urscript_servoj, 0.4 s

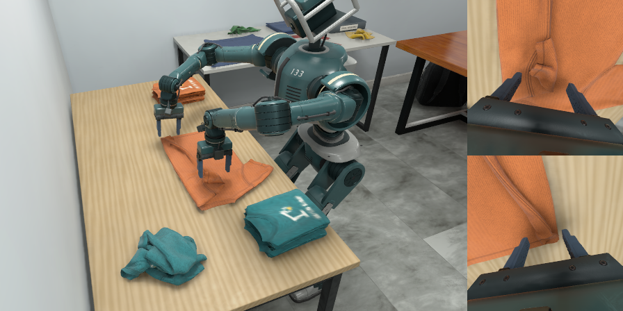R joints 77 51 -85 96 -103 82 -43, 504 -259 833, 10 0 -99, 99 -2 10, 66. L joints 104 21 -118 106 -86 64 -6, 416 59 834, 5 0 -100, -100 -3 -5, 90. Torso joints 333. Base. Camera 723 1043 1619, -30 -76 -57, -93 36 0
servoj([1.3499, 0.8852, -1.4806, 1.6700, -1.7916, 1.4315, -0.7573]) # right
rq_move(103) # right
servoj([1.8137, 0.3626, -2.0642, 1.8507, -1.5081, 1.1196, -0.1092]) # left
rq_move(46) # left
set_torso([0.333])
set_base([0.000, 0.000, 0.0000])

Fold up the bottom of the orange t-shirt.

servoj([1.3024, 0.8630, -1.5047, 1.6303, -1.8286, 1.3797, -0.8032]) # right
servoj([1.7479, 0.3472, -2.0951, 1.8124, -1.5632, 1.0771, -0.1452]) # left
